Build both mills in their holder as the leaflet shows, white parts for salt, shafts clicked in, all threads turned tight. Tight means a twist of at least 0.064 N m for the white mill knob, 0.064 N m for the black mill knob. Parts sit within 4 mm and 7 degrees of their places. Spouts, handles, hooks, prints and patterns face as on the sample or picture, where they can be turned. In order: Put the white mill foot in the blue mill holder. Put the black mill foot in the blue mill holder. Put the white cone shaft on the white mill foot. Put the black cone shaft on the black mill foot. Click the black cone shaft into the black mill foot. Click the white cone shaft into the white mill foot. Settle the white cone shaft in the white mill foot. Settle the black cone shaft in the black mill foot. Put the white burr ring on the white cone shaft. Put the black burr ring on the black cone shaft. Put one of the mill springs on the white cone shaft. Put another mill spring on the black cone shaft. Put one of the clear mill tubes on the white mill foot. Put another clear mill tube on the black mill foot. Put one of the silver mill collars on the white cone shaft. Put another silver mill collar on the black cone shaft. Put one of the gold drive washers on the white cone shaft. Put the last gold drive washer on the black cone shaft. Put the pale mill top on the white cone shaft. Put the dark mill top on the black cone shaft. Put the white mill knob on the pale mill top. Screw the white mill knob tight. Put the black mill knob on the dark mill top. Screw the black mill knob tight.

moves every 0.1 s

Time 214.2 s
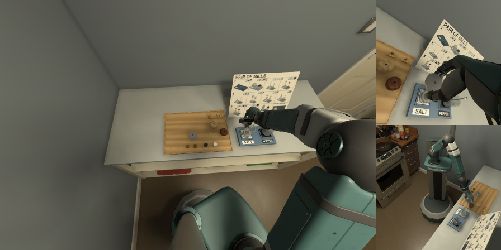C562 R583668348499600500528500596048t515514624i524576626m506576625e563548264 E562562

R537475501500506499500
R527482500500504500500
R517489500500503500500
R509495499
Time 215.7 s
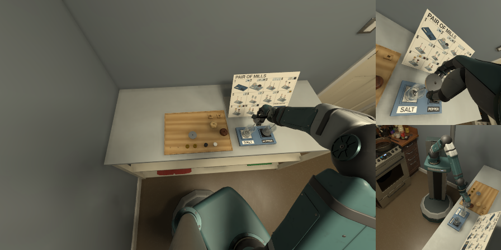C562 R595667348500600500535500594048t515514624i524576626m506576625e568548263 E562562

R501524500
R500519500
R500512500
R500508499
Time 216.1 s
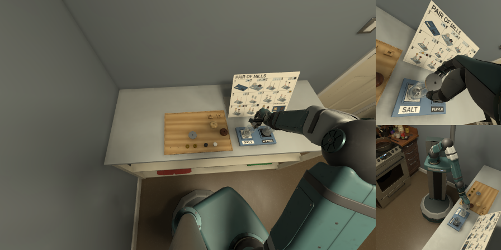C562 R595674348500600500535500594048t515514624i524576626m506576625e569553267 E562562

hold
hold
hold
R500506500
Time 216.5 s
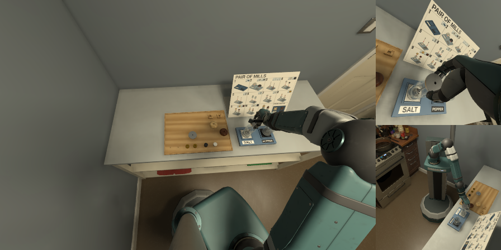C562 R595675348500600500535500594048t515513624i524576626m506576625e569553268 E562562

R500513500t500515498i500493499
R500522500
R500526500
R500524500
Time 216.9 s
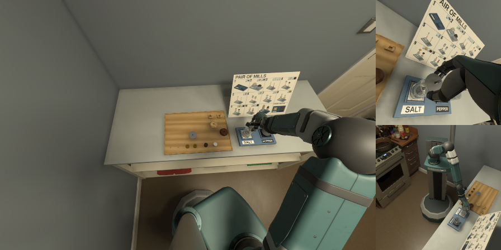C562 R595684348500600499535501594047t515514624i525576626m506576625e571558272 E562562

R500517500
R500511500
R500507500
hold
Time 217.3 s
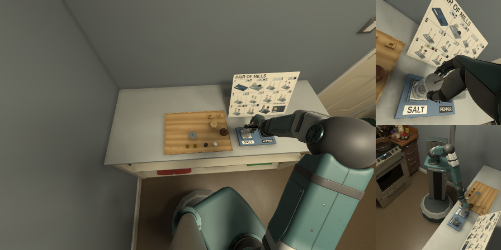C562 R595689348500600500535500594047t515514624i525576626m506576625e572562275 E562562

R501501499
hold
R500500500
R500500500t501511499i499495499m500495499
Rt500504500i500498500m500498500
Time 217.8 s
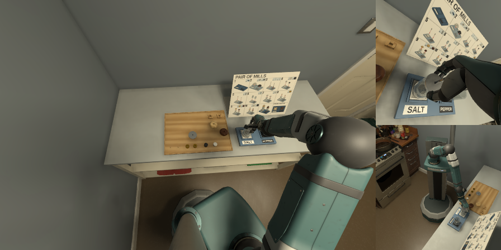C562 R595689348500600500535500594048t515513624i525576626m506576625e572562275 E562562

Rt500499500i500501500m500501500
Rt500497500i500503500m500503500
Rt500495500i500505500m500505500
Rt500490500i499514500m500512500
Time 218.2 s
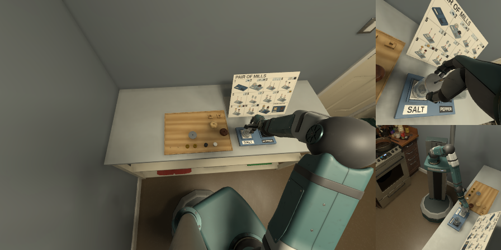C562 R595689348500600500535500594056t515509624i525580626m506580625e572562275 E562562

Rt500494500i499511500m500509500
Ri499507500
R500499500t501501500
R499493500i500499500
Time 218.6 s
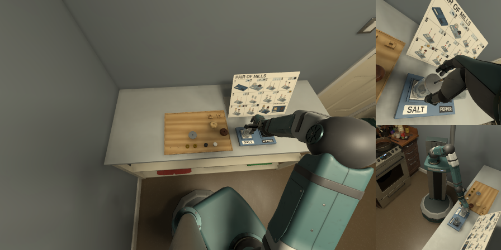C562 R595688348500600500535500594069t515505624i524589626m506588625e572562275 E562562

R495487500500499500500
R480489499500496500500
R463495499500493500500
R450504500500491500500
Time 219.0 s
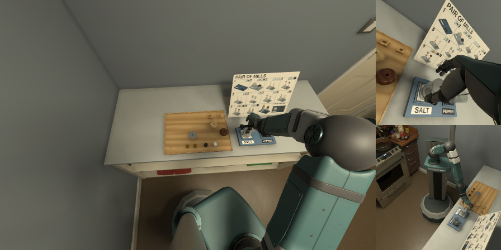C562 R585685348500600500528500596068t515505624i524588626m506588625e568559273 E562562

R445508500500490500500
R443510500500489500500
R443510500500489500500
R442511500500489500500
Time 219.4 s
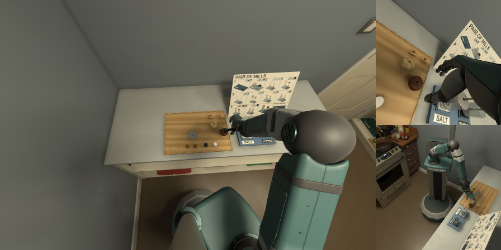C562 R562689347500600500513500599068t515505624i524588626m506588625e558559276 E562562

R442511500500489501500
R442511499500489501500
R442511499500488500500
R442510499500488500500
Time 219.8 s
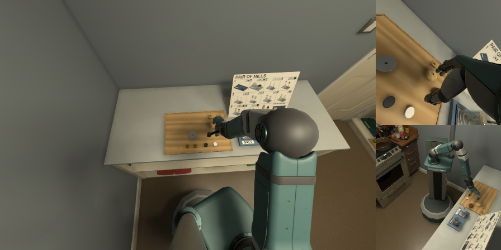C562 R539694347500600500496500600068t515505624i524588626m506588625e546562279 E562562

R442510499500488500500
R442510499500489501500
R443511499500489501500
R449511499500490500500
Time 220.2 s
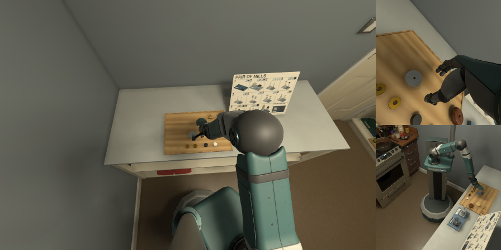C562 R515698346500600500479500598068t515505624i524588626m506588625e534566280 E562562

R458511499500492500500
R473511499500495501500
R487510499
R496505500
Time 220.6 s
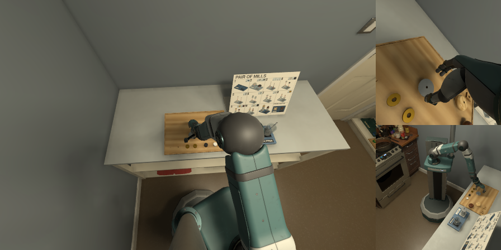C562 R506703346500600499473501596068t515505624i524588626m506588625e528571282 E562562

hold
R500500499
hold
hold
hold
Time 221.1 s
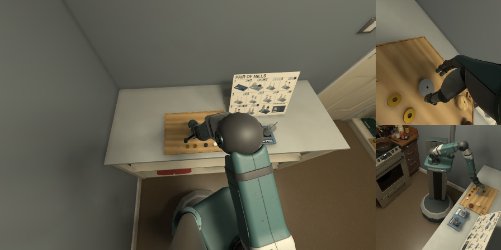C562 R506703346500600500474500596068t515505624i524588626m506588625e528571282 E562562

R500507499
R500514499
R501522499
R501525499
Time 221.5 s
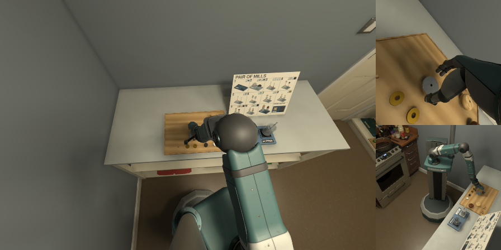C562 R506710345500600499474501596068t515505624i524588626m506588625e527575284 E562562

R501520499
R500511500
R500504500
hold
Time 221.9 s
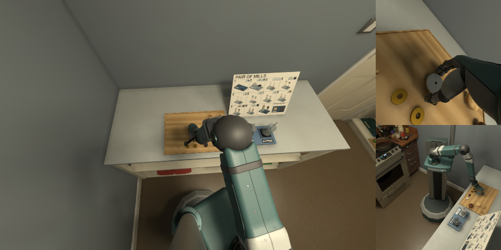C562 R506714345500600500474500596068t515505624i524588626m506588625e526580286 E562562

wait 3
Rt500505500i500496500m500495500
hold
Rm500495500
Rt500504500i500496500m500495500
